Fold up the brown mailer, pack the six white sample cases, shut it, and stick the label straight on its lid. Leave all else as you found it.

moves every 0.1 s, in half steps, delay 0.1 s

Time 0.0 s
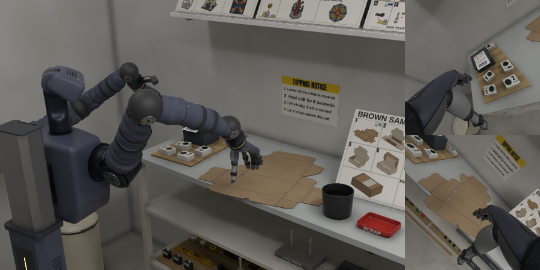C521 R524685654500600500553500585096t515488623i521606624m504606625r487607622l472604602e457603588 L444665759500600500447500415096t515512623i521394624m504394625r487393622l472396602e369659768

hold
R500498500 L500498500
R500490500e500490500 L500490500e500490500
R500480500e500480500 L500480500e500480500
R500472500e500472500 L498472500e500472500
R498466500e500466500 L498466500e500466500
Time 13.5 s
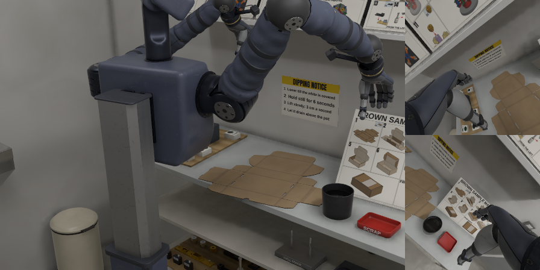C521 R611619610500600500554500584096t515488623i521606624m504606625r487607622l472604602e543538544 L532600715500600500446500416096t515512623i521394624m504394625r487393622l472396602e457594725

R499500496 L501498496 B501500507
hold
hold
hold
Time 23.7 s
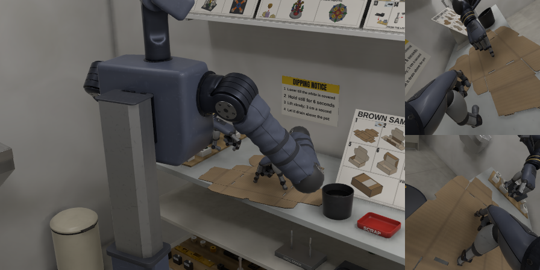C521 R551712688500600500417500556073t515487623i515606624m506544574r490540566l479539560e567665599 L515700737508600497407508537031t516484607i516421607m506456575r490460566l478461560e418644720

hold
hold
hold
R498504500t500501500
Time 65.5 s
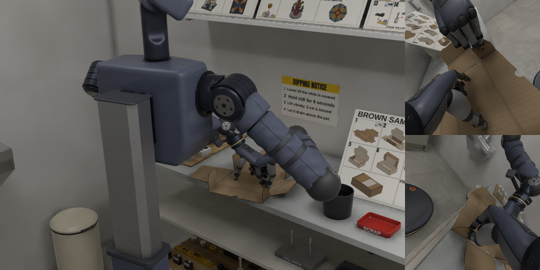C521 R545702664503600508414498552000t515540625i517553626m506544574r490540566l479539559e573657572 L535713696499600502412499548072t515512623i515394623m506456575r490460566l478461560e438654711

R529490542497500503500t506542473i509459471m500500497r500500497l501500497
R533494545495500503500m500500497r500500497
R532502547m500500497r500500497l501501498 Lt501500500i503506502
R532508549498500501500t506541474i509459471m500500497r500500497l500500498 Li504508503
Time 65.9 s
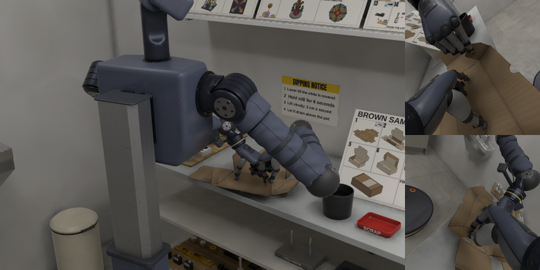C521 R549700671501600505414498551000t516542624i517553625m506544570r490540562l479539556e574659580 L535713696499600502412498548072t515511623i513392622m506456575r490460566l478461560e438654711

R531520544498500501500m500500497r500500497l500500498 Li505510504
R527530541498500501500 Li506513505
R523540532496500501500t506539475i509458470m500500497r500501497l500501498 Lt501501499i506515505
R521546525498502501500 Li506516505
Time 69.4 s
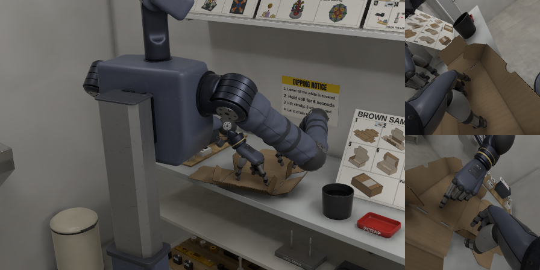C521 R570702705503600508414498552017t515524624i515570626m507543574r490540566l478539559e573656616 L536713696499600502412499547069t515509623i515394623m506456575r490460566l478461560e438654711

R498502501
Lt500499500
R502502500
hold
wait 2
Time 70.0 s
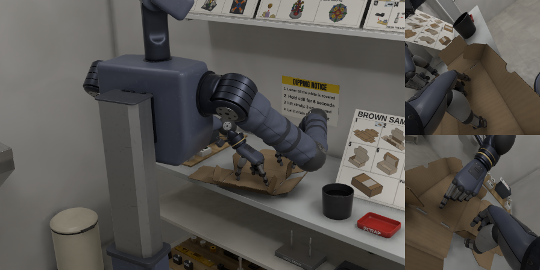C521 R569702705503600508414498552017t515524624i515570626m507543574r490540566l478539559e572656616 L536713696499600502412499547069t515509623i515394623m506456575r490460566l478461560e438654711

hold
Rt500503500i500497500
Rt500505500i500494500
Rt500505500
Rt500505500i500494500
Rt500504500i501494500
Rt500504500i501494500
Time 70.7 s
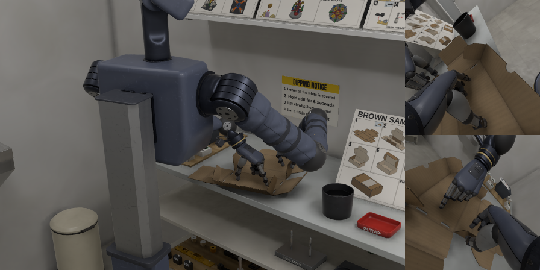C521 R569702705503600508414498552008t515530624i515563626m507543574r490540566l478539559e572656616 L536713696499600502412499547069t515509623i515394623m506456575r490460566l478461560e438654711

Rt500505500i501494500
Rt500505500i501494500
Rt500505500i501494500
Rt500505500i501494500
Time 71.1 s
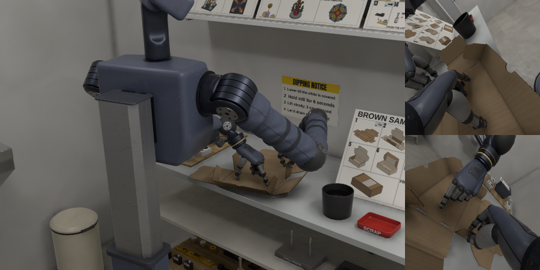C521 R569702705503600508414498552000t515535625i516556626m507544574r490540566l478539559e572656616 L536713696499600502412499547069t515509623i515394623m506456575r490460566l478461560e438654711

Rt500505500i500496499
R493496488507500496500t500505498i500493498
R483490469517500490500t502522490i504477489m500500498r500500498l501500499
R477492458522500487500t506536479i508463477m500500497r500500497l501500497
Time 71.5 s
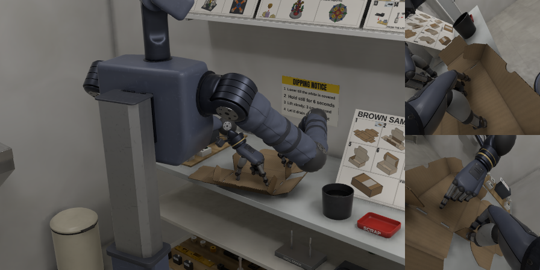C521 R569701704504599510414498552000t514538625i516553626m507544574r490540566l478539559e573657613 L536713696499600502412499547069t516509623i516394623m506456575r490460566l478461560e438654711

R474496455524500487500t508542474i510458470m500500497
R472502454524500487500i510460471m500500497r500500497l501500497
R471508456524500485500i510459471m500500497r500500497
R470520460524500485500m500500497l500501498
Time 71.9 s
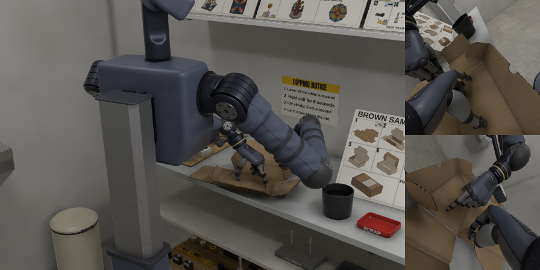C521 R564701695515595528415498552000t514540624i517551625m507544570r490540562l479539556e572661595 L536713695499600501412499548069t516509623i521394624m506456575r490460566l478461560e438654711

R472532463524500485500i510458470m500500497r500500497l500500498 Lt499499500i499515504
R475542465522498487500 Li498515503
R482548471519498490500t508538477i511456469m500500497r500501497l500501498 Lt499499500
R490542483510500494500 Li498516503
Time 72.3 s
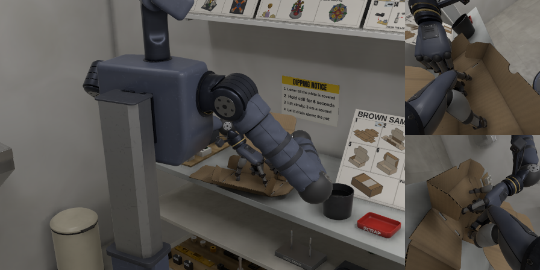C521 R560705688526585546415498552000t514543623i516553626m507544566r490540559l479539553e568663578 L536713695499600501412498548069t515508623i520393624m506456575r490460566l478461560e439654711

R497530495t507535478i511454467m500501497 Li498516504
Rr500501499l500501499 Li497516504
hold
R504514501 L492530508i497516504
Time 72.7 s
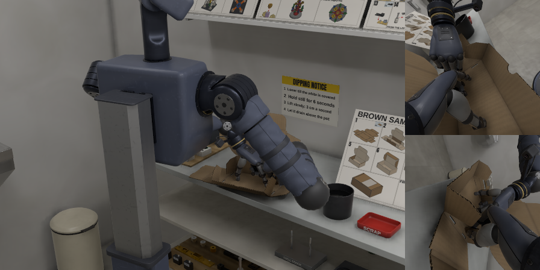C521 R558708686528581551415497552000t515544622i516554626m507545563r490541557l479541552e566664574 L536713695499600501413498548069t514508623i518393623m506456575r490460566l478461560e439654711

Rt506534479r499501499 Lt501500500i496516503
hold
Lt502500500i496516503
hold
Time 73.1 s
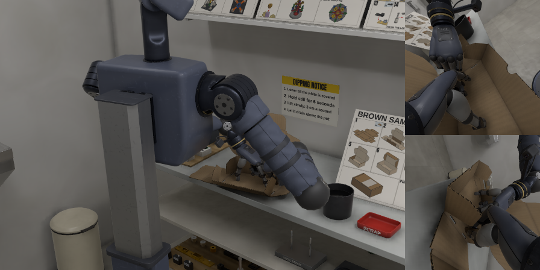C521 R558709686528581551415497552000t515544622i516555626m507545563r490542556l478542551e566664573 L535713694499600501413498549069t514508623i517393623m506456575r490460566l478461560e439654711

hold
Lt503500501
Li497516504
hold
Li496516504
hold
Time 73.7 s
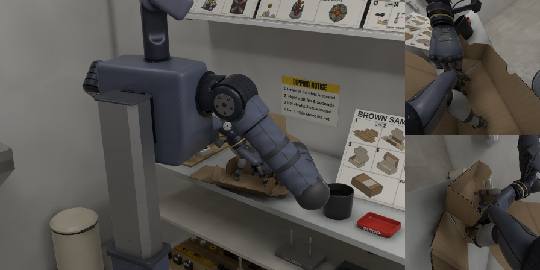C521 R558709686528581551415497552000t515544622i516555626m507545563r490542556l478542551e566664574 L535713694499600501413498549069t515509623i516394623m506456575r490460566l478461560e439654711

hold
Rt505533480i511453466r500501499 Li497515503
hold
hold
hold
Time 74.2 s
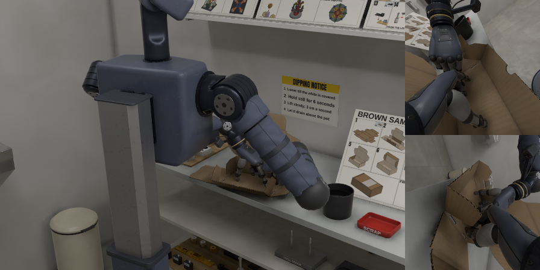C521 R558709686528581551415497552000t515544622i516554626m507545563r490543556l478542551e566664574 L535713694499600501413498550069t516509623i515394623m506456575r490460566l478461560e439654711

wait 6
Rt505533481i511452465
hold
hold
hold
hold
Lt501499499i498515503
hold
hold
Lt502499501
Lt501499501i498516504
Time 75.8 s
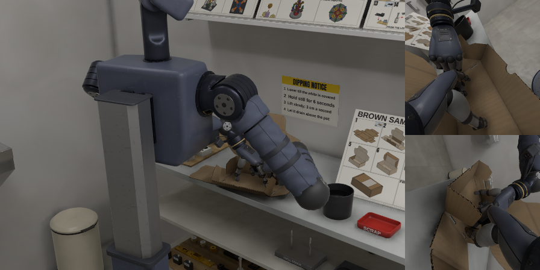C521 R558709686528581551415497552000t515544622i516554626m507545563r490543556l478542551e566664574 L535713694499600501413498550069t516509622i515393623m506456575r490460566l478461560e439654711

hold
Lt500499500
Lt500499500
hold
Rt505532481i512452464
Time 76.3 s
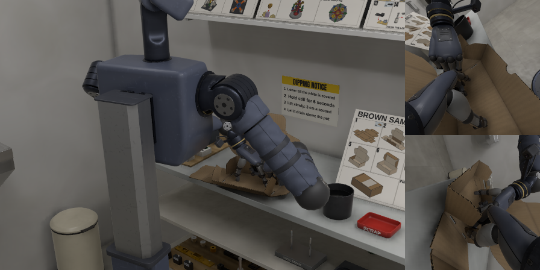C521 R558709686528581551415497552000t515543622i516554626m507545563r490543556l478542551e566664574 L535713694499600501413498549069t516508623i515393623m506456575r490460566l478461560e439654711

hold
L493520513
L493498513
L495466513t500501500
L498434508t499504500
L493414504500500500500i501493499e495462530
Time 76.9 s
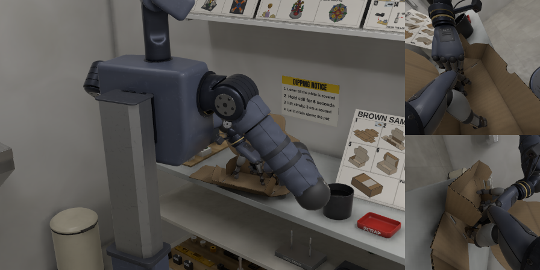C521 R558709686528582550415497552000t515544622i516554626m507545563r490543556l478542551e566664573 L534710695495600503413495548062t516508623i513407626m506456575r490460566l478461560e438652712

R502510500498500500500 L474414512496502493500t499503500i502487497
Rt504532482 L451424525490504483500i502488497
R500510500 L421444539482506473500
L402458549477506466500
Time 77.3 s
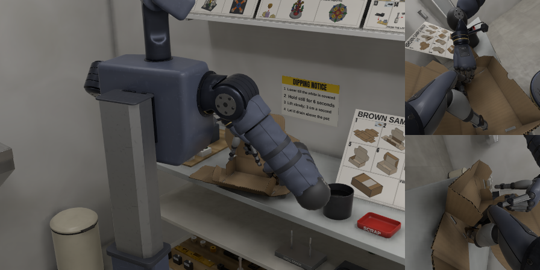C521 R558709686528581551414497552000t515544622i516554626m507545563r490543556l478542551e566664574 L529691698502600500413502550070t515513623i515399625m506456575r490460566l478461560e430646719

L395464551476508463500
L414470543479506468500
L456484522488504483500
hold
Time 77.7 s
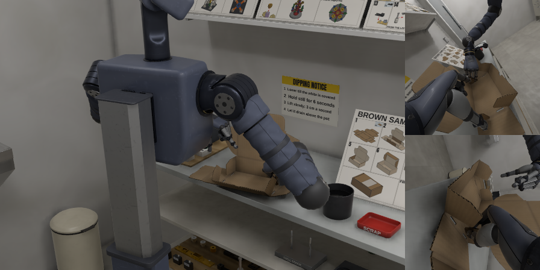C521 R558709686528581551415498552000t515543623i516554626m507545563r490543556l478542551e566664573 L509682707527595484420531551071t515513623i515397624m506456575r490460566l478461560e401646716

hold
hold
hold
Rt504532482i512451463
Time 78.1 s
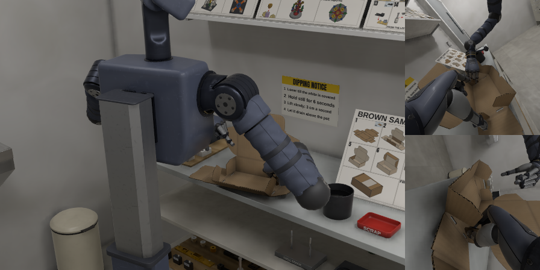C521 R558709686528581551415497552000t515543623i516554626m507545563r490543556l478542551e565664573 L508681708528594482421534551071t515512623i515397624m506456575r490460566l478461560e400647716

L498502501
L498502500
hold
hold
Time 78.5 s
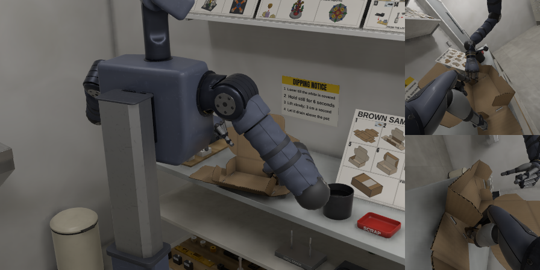C521 R558709686528581551415497552000t515543623i516554626m507545563r490543556l478542551e565664573 L507682708528594482421534551071t515512623i515397624m506456575r490460566l478461560e399647716

hold
Lt505497501i500495498m500500501
L500500500t532478502i502488495m499501515r500500505l501500501
Rt504531483 Lt556448490i507473485m498471545r498491535l500500514
Lt553422470i509465476m498418543r494448554l492478540
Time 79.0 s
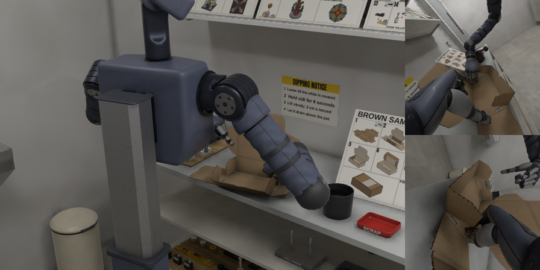C521 R558709686528581551415497552000t515543623i516554626m507545563r490543556l478542551e565664573 L507682707528594482421534551062t536501625i516391622m506458585r490461570l479462561e399647716

Lt517412454i509471477m499399512r492404529l482436536
Lt484433461i505484485m500426485r493412499l481424512
Li503493492r499452482l488441485
Lm500490491l496474484
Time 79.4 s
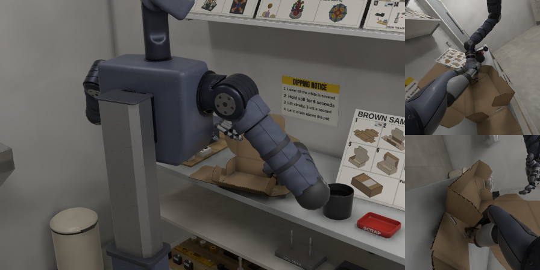C521 R558709686528581551415497552000t515543623i516554626m507545563r490543556l478542551e565664573 L507682707528594482421534551031t566404579i526361602m504355610r481367609l461394598e399647716

Lt494496498m500493493r501491491l500491492
L504524499488498497500r500493493l501497497
L510564494466494494500
L514590491454492493500
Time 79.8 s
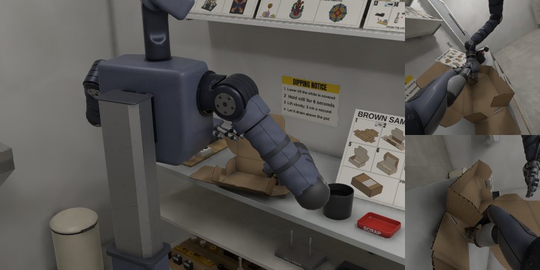C521 R558709686528581551415497552000t515543623i516554626m507545563r490543556l478542551e565664573 L508685707530592476421538548028t556397575i526360602m504347602r482355598l460378586e399648715

L514594491454494493500
L514584491462494497500
L514572491472496504500
L512556494482498506500e537516490
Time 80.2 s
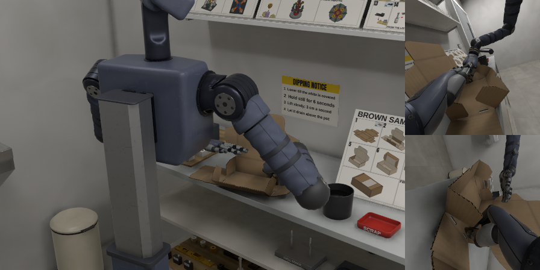C521 R558709686528581551415497552000t515543623i516554626m507545563r490543556l478542551e565664573 L511704704535579449421554529028t556397575i526360602m504347602r482355597l460377585e407661705

Ri512451462 L509540498490500506500
L504528501
L502520500500500502500
L500518502
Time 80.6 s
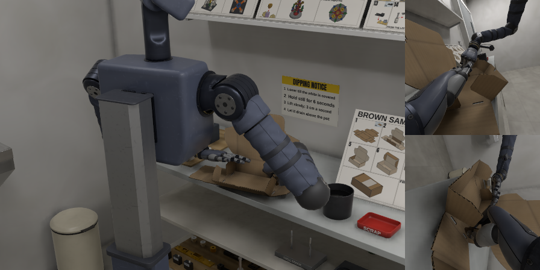C521 R558709686528582551415497552000t515543623i516554626m507545563r490543556l478542551e565664573 L512712703533576444419553525028t556397575i526360602m504347602r482355597l460377585e414664703

L498522501
L498524500
R501508502 Ll498501501
Ll498502502
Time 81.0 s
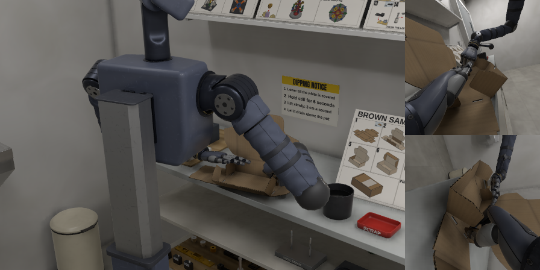C521 R558709686528581551415498552000t515543623i516554626m507545563r490543556l478542551e565664573 L512713703534577446420554527028t556397575i526360602m504347602r482355597l462376583e415664702

Ll497502503
Ll497503503
R503504503t501517493i506471486
R501500502t499500500i500499500 Ll498503503
R502494500t500499500i500502500 L498516501
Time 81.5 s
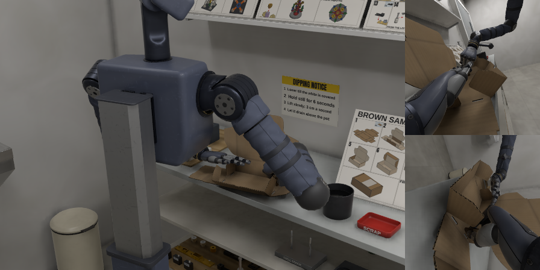C521 R558710686528582550415498552000t515542623i516553626m507545563r490543556l478542551e565664574 L512714703535577447420554527028t556397575i526360602m504347602r482355597l460377584e414665702

R500486500t500499500i500503500 Ll498503503
R496476493t500498499i499503499
R490464483t500492500i499508499m500500502r500499502l500499502
R486456474495500503500t500484500i499514499m500497504r500497503l500499504 Ll498503503
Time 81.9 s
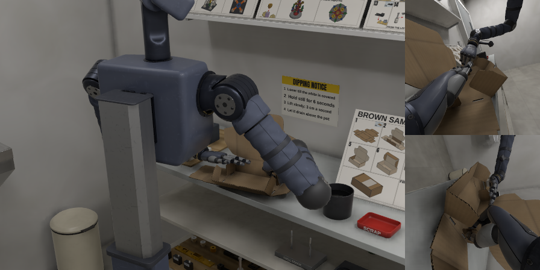C521 R558706685528582550415498552000t515539624i516557626m507545563r490543556l478542551e566663572 L512714703535577447421554527028t556397575i526360602m504347602r482355597l460378585e414665702

R486452472488500507500t500487501i499512500m500499507r500499505l500499503 Ll498502502
R486452472476500515500i500506500m500500504r500499503l501499505
R488454474461500526500i500501500m500500503r500501504e530484532
R491458475450500531500m500500502r500501504l501499504
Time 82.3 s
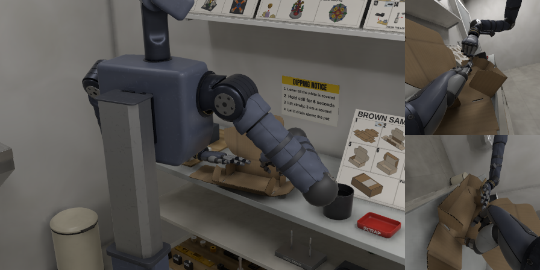C521 R554696678524588542415498552016t515525624i515570625m507543569r490541560l478540555e571659570 L512714703535577447420554527028t556397575i526360602m504347602r482355597l460378586e414665702

R491462475445500534500l500500502
R494470482456500529500m500500502r500500502
R497486493478500515500m499500502r500499501l500500501 Ll499501502
Rm499500502
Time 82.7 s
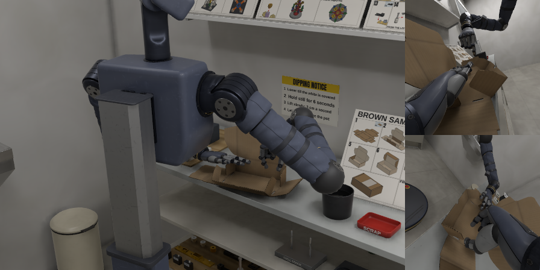C521 R551688671503600508415498553017t515524624i515569625m507543571r490542564l478539559e577656580 L512714703535577447421554527028t556397575i526360602m504347602r482355597l460378585e414664702

Rm500500502r500499501 Ll499502503
Rm500501502 Ll499502502
hold
Ll499503503
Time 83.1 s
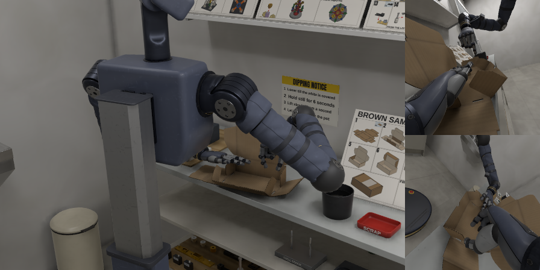C521 R551687670501600505415498553017t515524624i515570625m506543573r490541566l478539560e577655581 L512713703535578447421554527028t556397575i526360602m504347602r482355597l460376585e414664702

R503502507
R503504507 Ll498501501
hold
Ll497500499
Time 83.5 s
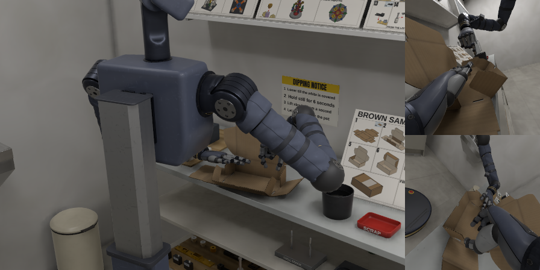C521 R551688670501600505415498553017t515524624i515570625m506544574r490540566l478539560e577656582 L513713703535578447421554528028t556397575i526360602m504347602r482355597l461379588e414664702

hold
R501504504 Ll497501500
R501526504
R501548502
R501558502 Ll498500498
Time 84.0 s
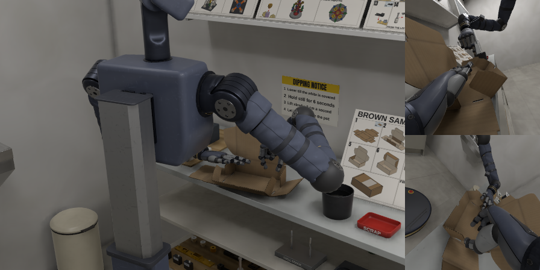C521 R551690670501600505415498553017t515524624i515570625m506544574r490540566l478539560e576656582 L513713703535578448421554528028t556397575i526360602m504347602r482355597l460378587e414664702

R501554504 Ll498500498
R501534502 Ll498500498
Ll498499497
Ll497499496
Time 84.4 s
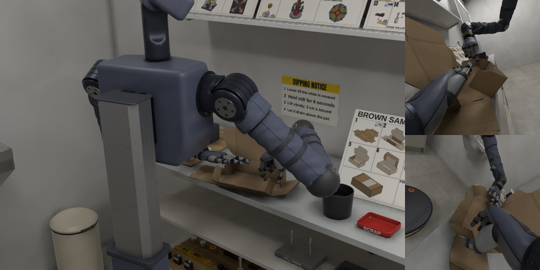C521 R550700670501600505415498553017t515524624i515570625m506544574r490540566l478539560e574659580 L513713703535578448421554528028t556397575i526360601m504347602r482355597l460378587e414664702

Li500497496l497498495
Ll497498495
Ll497498496
Ll497498495
Ll497498495
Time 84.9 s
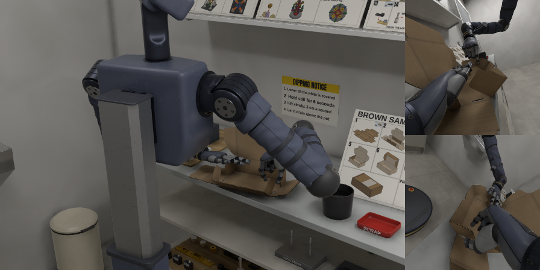C521 R550700670501600505415498553017t515524624i515570625m506544574r490540566l478539560e574659580 L512713703535578447421554527028t556397575i526360601m504347602r482355597l460375583e414665702

R503500503 Ll498499495
Ll498498495
Ll498499496
Ll498501499
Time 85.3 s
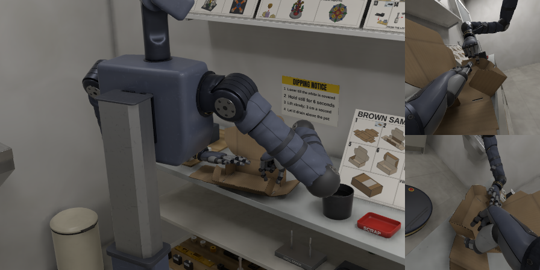C521 R551700670501600505415498553017t515524624i515570625m506544574r490540566l478539560e574659580 L512714703534577447420554527028t556397575i526360601m504347602r482355597l459372576e414665702

Ll499504504
hold
Rt500504500i500496500 Ll500503505
Ll500503505
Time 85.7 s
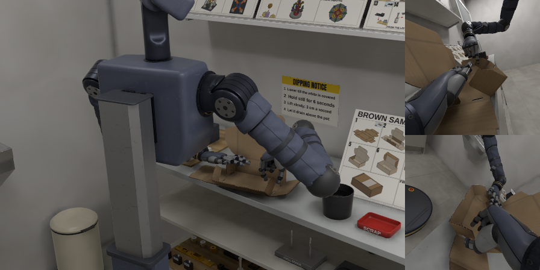C521 R551700670501600505415498553017t515524624i515570625m506544574r490540566l478539560e574659580 L512714703534577446420554527028t556397575i526360601m504347602r482355597l458373576e414665702

Rt500504500i500496500 Ll500503505
Rt500504500i500495500 Ll499503505
Rt500504500 Ll499503505
Ri500495500 Ll499503505
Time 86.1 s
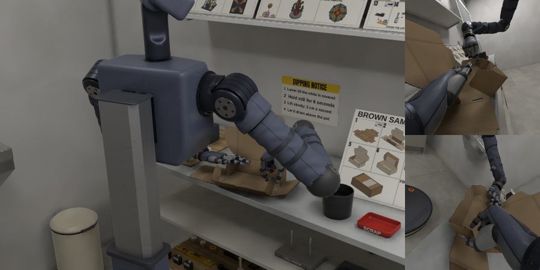C521 R551700670501600505415498553009t515530624i515564625m506544574r490540566l478539560e574659580 L512714703534577446420554527028t556397575i526360601m504347602r482355597l459375579e414665702

Rt500503500i500495500 Ll499503505
Rt500504500i501495500 Ll499503505
Ri501495500
Rt500504500i501495500 Ll499503504
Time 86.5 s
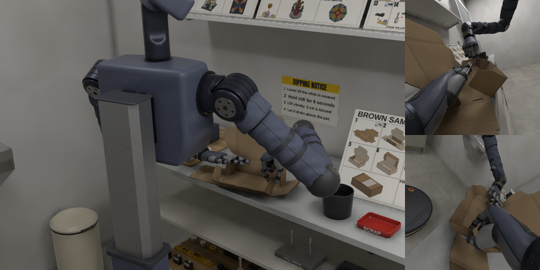C521 R551700670501600505415498553002t515534624i516558626m506544574r490540566l478539560e574659580 L512714703534577447420554527028t556397575i526360601m504347602r482355597l460376583e414664702

Rt500504500i500495500 Ll499503505
Rt499504500i500495500
Rt499504500 Ll500504505
R501502504t500503499i501496499 Ll499503503
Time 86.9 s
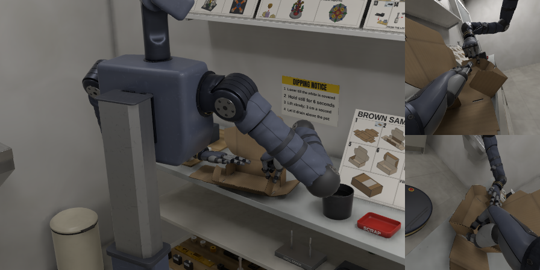C521 R551700670501600505415498553000t515537625i516553626m506544574r490540566l478539560e574659580 L512713703535577447421554527028t556397575i526360601m504347602r482355597l460377585e414664702

R501502504t503520491i504479490m500500498r500500498l501500498 Ll499503503
Rt505534481i508465478m500500497r500500497 Ll499503503
R504504507t506541475i509460471m500500497l501500497
R514508520m500500497r500500497 Ll498502502
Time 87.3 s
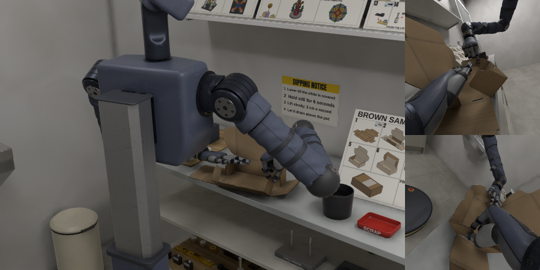C521 R551700670501600505415498553000t515540624i517551625m506544572r490540563l479539558e574659580 L512714703535577447421554527028t556397575i526360601m504347602r482355597l461378586e414665702

R521514532498500501500m500500497r500500497l501500497
R523524534495500503500m500500497
R521532532493500503500m500500497r500500497l500500498 Ll498501501
R518540527m500500497l500500498
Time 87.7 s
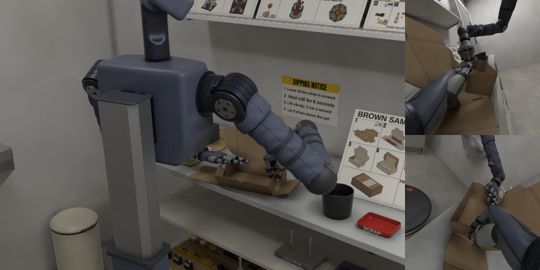C521 R554703676499600503415498553000t514541623i517551625m506544568r490540560l479539555e573660586 L512714703535577447420554527028t556397575i526360601m504347602r482355597l460378586e414664702

R514540518496500501500
R508528508t508539476m500500497r500501498l500501498
Ll498501501
hold
